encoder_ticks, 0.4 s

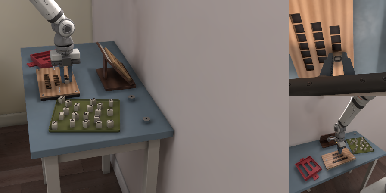R joints -18 28 117 0 35 -72, 500 148 896, 0 0 -100, 100 1 0, 19. Torso joints 496. Base. Camera 368 -1226 1596, 28 82 -49, 95 -30 5
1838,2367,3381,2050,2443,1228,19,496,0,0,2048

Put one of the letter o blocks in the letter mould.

1838,2366,3381,2050,2444,1233,34,496,0,0,2048
